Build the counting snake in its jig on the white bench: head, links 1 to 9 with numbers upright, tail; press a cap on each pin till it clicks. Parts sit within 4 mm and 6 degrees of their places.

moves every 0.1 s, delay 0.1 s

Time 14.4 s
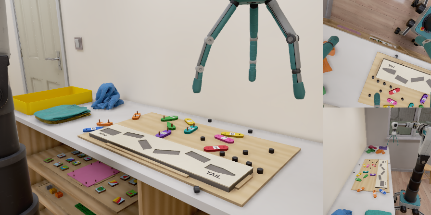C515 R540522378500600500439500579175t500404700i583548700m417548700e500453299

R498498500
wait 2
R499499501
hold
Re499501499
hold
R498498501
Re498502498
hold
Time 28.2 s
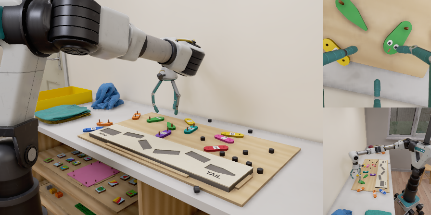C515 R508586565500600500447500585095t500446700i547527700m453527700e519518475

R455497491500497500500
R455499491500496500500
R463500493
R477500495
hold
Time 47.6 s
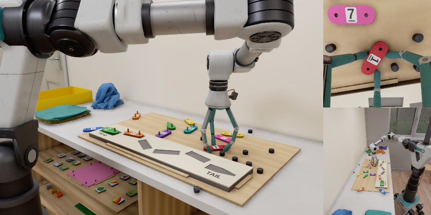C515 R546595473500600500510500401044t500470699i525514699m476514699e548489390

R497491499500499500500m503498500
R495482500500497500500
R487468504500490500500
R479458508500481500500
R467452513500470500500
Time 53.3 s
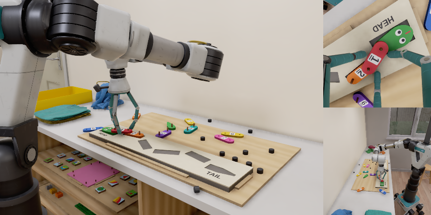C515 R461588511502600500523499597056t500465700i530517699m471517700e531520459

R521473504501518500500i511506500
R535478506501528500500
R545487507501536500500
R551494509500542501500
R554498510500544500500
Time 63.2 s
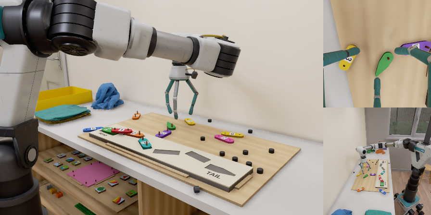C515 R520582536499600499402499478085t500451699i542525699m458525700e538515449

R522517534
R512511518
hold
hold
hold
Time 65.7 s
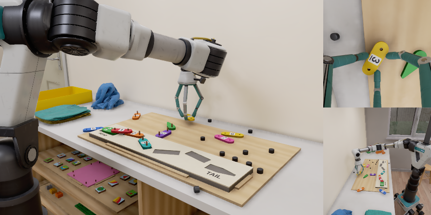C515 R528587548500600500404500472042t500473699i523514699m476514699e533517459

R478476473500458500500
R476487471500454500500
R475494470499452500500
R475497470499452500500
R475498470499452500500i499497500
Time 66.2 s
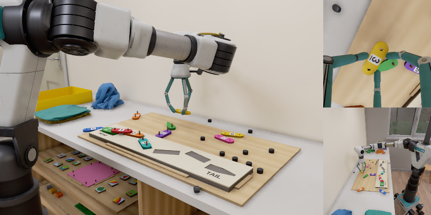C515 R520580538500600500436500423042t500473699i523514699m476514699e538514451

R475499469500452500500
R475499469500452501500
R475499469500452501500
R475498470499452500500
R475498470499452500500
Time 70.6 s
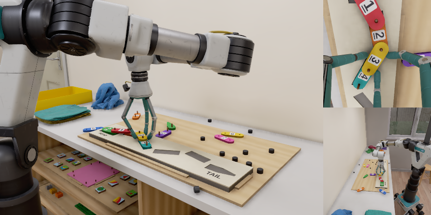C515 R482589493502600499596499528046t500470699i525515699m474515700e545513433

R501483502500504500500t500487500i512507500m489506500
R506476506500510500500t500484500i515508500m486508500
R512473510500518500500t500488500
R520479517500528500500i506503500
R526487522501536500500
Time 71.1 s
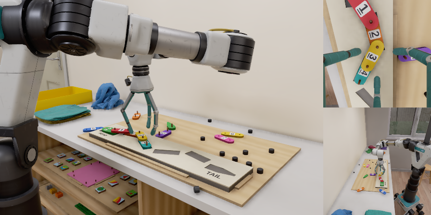C515 R484584495501600499598499520082t500452699i541523699m459523700e545511433

R530495525501541500500m499501500
R531500526501544500500
R530509526501543500500
R528517524501539500500
R522522519501531499500
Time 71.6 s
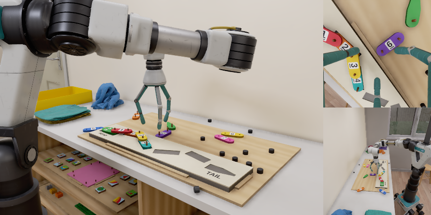C515 R496581505500600499594500466086t500451699i543524699m458525700e546510432

R516520513501522499500
R508513507501513499500
R503506503
hold
hold
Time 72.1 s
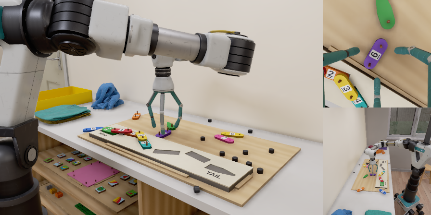C515 R503588510500600500579500439086t500451699i543524699m458525700e545513432

hold
R499509500t500506500i495497500m505497500
R500517500500500501500t500511500i490495500m510494500
R500519500t500512500i490494500m510494500
R500514500t500512500i490494500m510494500
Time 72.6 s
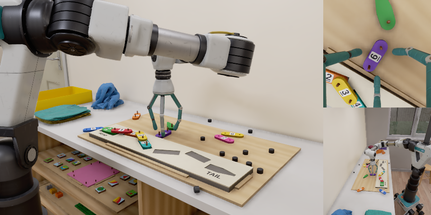C515 R503592510500600500579500439070t500459699i536521699m464521700e545513432

Rt500512500i490494500m511494500
Rt500512500i490494500m511494500
Rt500502500i497499500m503498499
R498498499t500504499i495497499m505497498
R498491498
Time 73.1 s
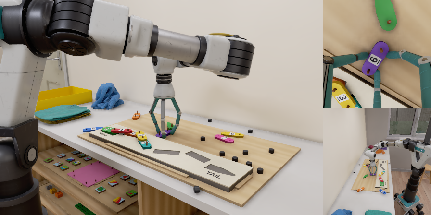C515 R503595510500600500579500439045t500472700i525515699m476515700e545514432

R499483495500503500500t500505499i494496499m506496499
R499473486500509500500t500505499i495497499
R500469473500517500500
R501474458500527500500m504497499
R501483447500535499500i496497499
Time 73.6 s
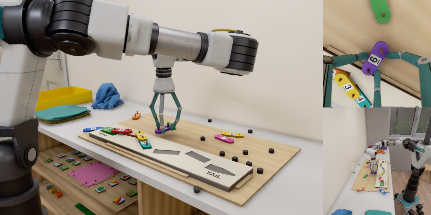C515 R503587506499600500572500431041t500473699i523514699m478514699e546512429

R501492438500540500500
R500497435500542500500
R501498434499543500500
R500499435499543500500
R500500438499542500500
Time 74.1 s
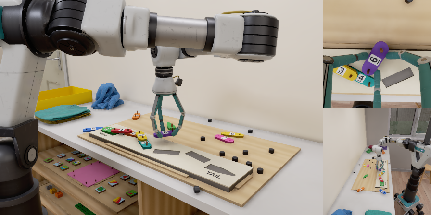C515 R503585482500600501525501403041t500473699i523514699m478514699e550501409

R500502442499539500500
R499504454499531501500
R499504467499522501500e495479470
R499503482500512500500
R499501491500506500500i497496499m503496499
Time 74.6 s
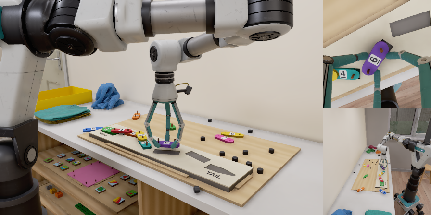C515 R503586462500600500481500402041t500473699i523514699m478514699e548488391

hold
hold
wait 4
R499500500
hold
hold
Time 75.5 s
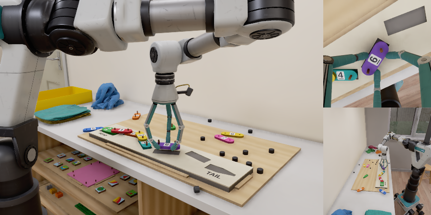C515 R503586461500600500477500403041t500473699i524514699m477513699e548487389

R499499500
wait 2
R498502499
R497506499500499500500
R497509499
R497509499
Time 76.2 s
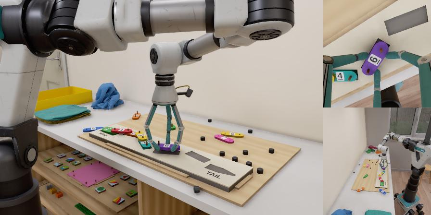C515 R503588461500600500478500403041t500473699i524514699m477513699e548488389

R498507499
R498505499
hold
hold
hold
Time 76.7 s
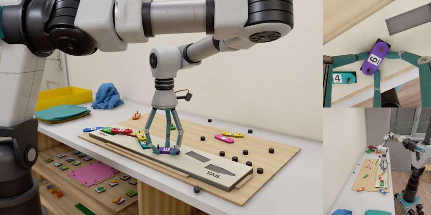C515 R503591461500600500478500402041t500473699i524514699m477513699e548489391

hold
R499500499t500502500i498498500m502498500
Rt500501500i500501500m500500501
Rt500499500i501501500m499500500
Rt500498500i502501500m498501500
Rt500498500i502501500m497502500
R499498500t500497500i503501500m497502500
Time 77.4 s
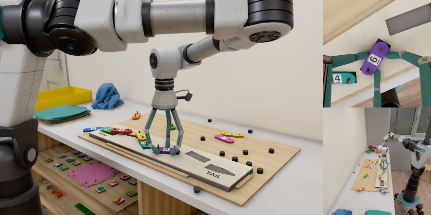C515 R503591461500600500478500402044t500471699i524514699m477514699e548489391

R498492501t500490500i509505500m490506500
R495484503500497500500t500483500i515508500m484509500
R485475510500491500500m487507500
R475471518500483500500t500494500
R461476530500474500500
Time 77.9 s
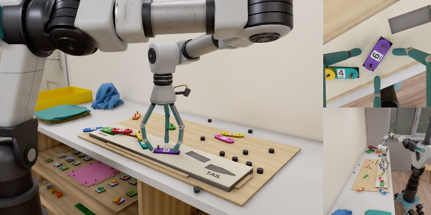C515 R501586463500600500483500401078t500454699i539522699m461523699e548489391

R450485539500467500500
R443493545500462499500
R440497547500459499500
R439498548500458500500e480544588
R438499548500458500500e473535586
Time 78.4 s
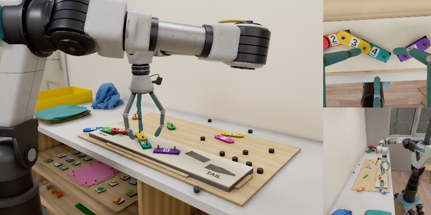C515 R482581479500600500530500405079t500454699i540523699m460523699e549506418

R438499548501458500500
R438499548501458500500
R439498547501458500500
R439498547501459500500
R439499547501459500500
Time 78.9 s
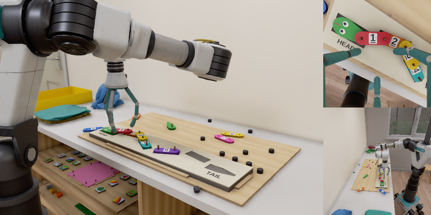C515 R458581499500600499577500437079t500454699i540523699m460523699e535519453

R439500547501459500500
R439503548501458500500
R439508547501458500500
R442513545501460501500
R446517541500463501500
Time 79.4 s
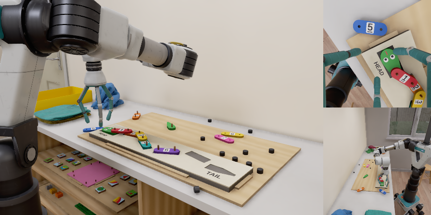C515 R435583519500600499599500489079t500454699i540523699m460523699e515521478

R458515532501471501500
R470512523501479500500
R483507512
R492503505
hold
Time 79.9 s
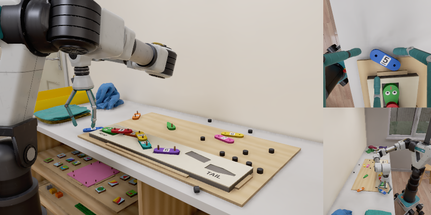C515 R421588531500600499597500522079t500454699i540523699m460523699e499522489

hold
hold
R500511499t500503500i498499500m502499500
R501521499t500508500i493496500m507496500
R501523498t500512500i490494500m510494500
R500515499t500512500i490494500m510494500
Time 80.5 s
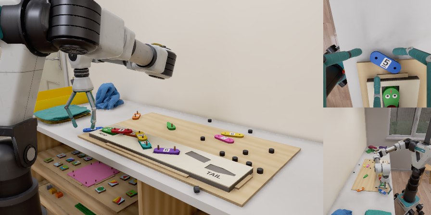C515 R421591531500600500597500523073t500458699i538521699m462522699e499523489

Rt500512500i490494500m510494500
Rt500512500i490495500m510494500
Rt500505500i490495500m510494500
R498499500t500505500i496498500m511494500
Rt500501500i496498500
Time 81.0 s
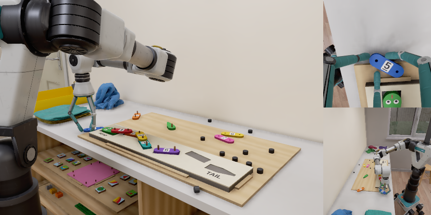C515 R421595531500600500597500523041t500476700i522513699m473515700e499525488

Rt500501500i501500500m505497500
Rt500502499i499499499m503498499
R499498499t500504499i497497499m504497499
R500492498
R503483495500502501500m504498499
R512469488500506501500i496498499
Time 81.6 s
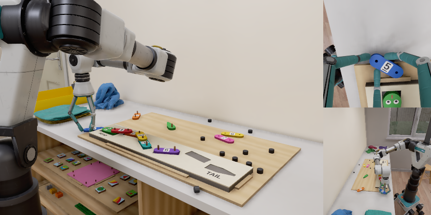C515 R421594531500600500597500523034t500478699i521512699m479512700e499525488

R524458479500510500500
R539454467500516500500
R549457457500521500500
R557470450500525500500
R560482447499526499500
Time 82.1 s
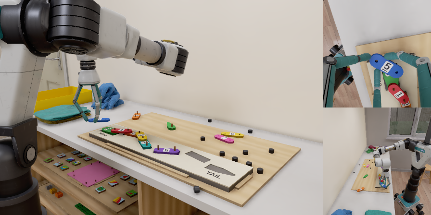C515 R431580522499600500600501508034t500478699i521512699m479512700e511519482

R561493446499526499500
R561497447499526499500
R560499447499527499500
R560499447499527500500
R560501447499527500500
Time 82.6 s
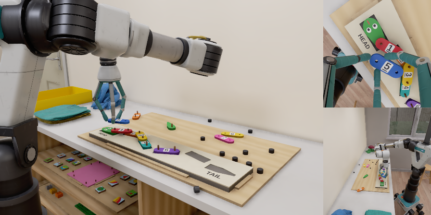C515 R456576501499600501596501472034t500478699i521512699m479512700e533516458

R560503447499526500500
R557510449499525499500
R552516453499523499500
R541517463499518499500
R529514474499513499500
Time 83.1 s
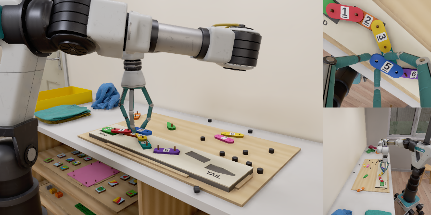C515 R479579480499600500580501440034t500478699i521512699m479512700e548507424

R516509485
R507504493
hold
hold
hold
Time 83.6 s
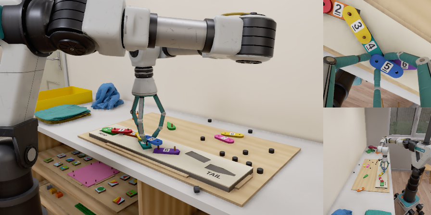C515 R487583473500600500572500431034t500478699i521512699m479512700e549502411

R498500501499498500500
R498501502498496499500
R498503502
R498504501
R499505500
R499506499
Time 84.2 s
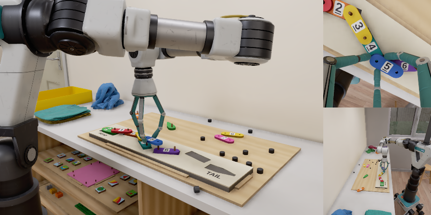C515 R487584473501600498575498434034t500478699i521512699m479512700e549504414

R499507499
R499508499
R499509499
R498509499
R498507499
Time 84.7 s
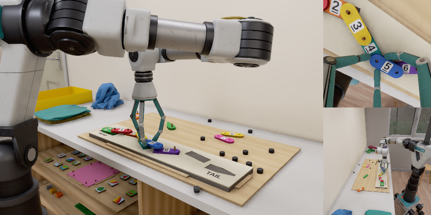C515 R487587473501600498575498434034t500478699i521512699m479512700e549505414

hold
hold
hold
Rt500501500i498499500m501499500
R499501500500500500500t500500501i500500501m500499500
Rt500499500i501500500m499500500
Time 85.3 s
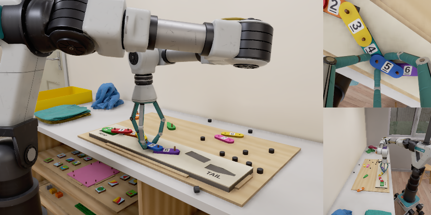C515 R487589473501600498575498434034t500478699i521513699m479513700e549505414

Rt500498500i501501500m499501500
R500500499t500496500i502501499m498501500
R499498500t500495501i503501500m497502500
R499492501500501500500t500487501i507504500m493504500
R498484504500503500500t500480501i511506500m489506500
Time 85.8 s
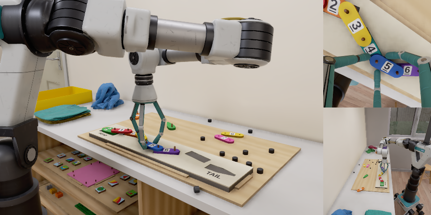C515 R487589473501600498575498434041t500476699i524514699m476514700e549505414

R496475514500510500500t500479500i515508500m486508500
R493470525500518499500t500484500i515508500m486508500
R490476541501529499500t500493500i509505500
R487485553501537499500e490514548
R485494560501543499500e486518553
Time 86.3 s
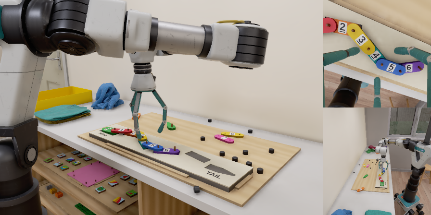C515 R485580482500600498559498419085t500450700i542524700m458525700e548507420

R485497563501546499500
R485498564501547499500
R485498565501547499500
R484499565501546499500
R484499565501546499500
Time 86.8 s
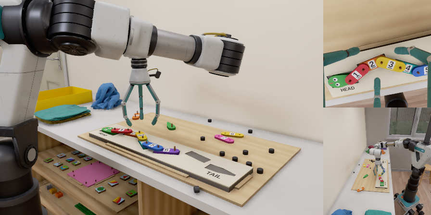C515 R480580508500600498500498400086t500451700i542524700m457525700e541514443

R484499565502546499500
R484499564502547499500
R485499564502547499500
R485499564501547499500
R485500564501547499500
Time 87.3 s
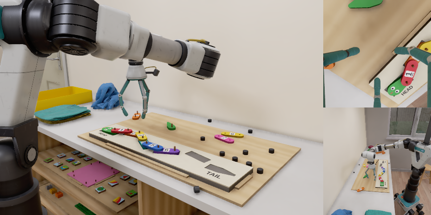C515 R475580534500600499440499420086t500451700i542524700m457525700e529519463

R485501565501547499500
R485506565502546499500
R485511564502546499500
R485516561502544499500
R486518556502541500500
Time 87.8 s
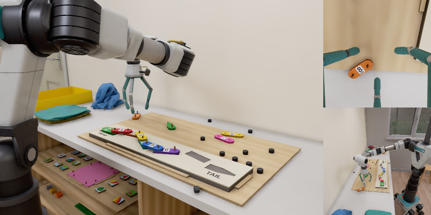C515 R470582561500600499404500472086t500451700i542524700m457525700e512519481

R489517544502532500500
R492512531502523499500
R496507516501513499500
hold
R499500502501502500500
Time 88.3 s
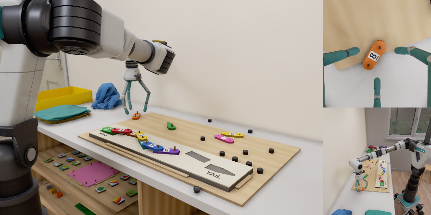C515 R467588576500600499400500509086t500451700i542524700m457525700e497518491

hold
hold
hold
R500509498t500506500i495497500m505497500
R500518497t500511500i490494500m509494500
R501520497t500512500i490494500m510494500
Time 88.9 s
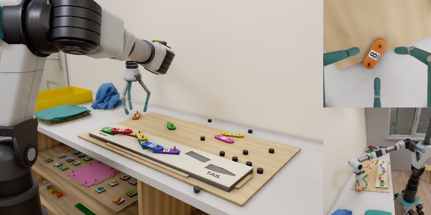C515 R467588576500600500400500510084t500452700i542524700m458525700e497519491

R500515499t500512500i490494500m511494500
Rt500512500i489494500m511494500
R499501499t500512500i489494500m511493500
Rt500504499i496498499m505497499
R499497498t500504498i495497498m505497498
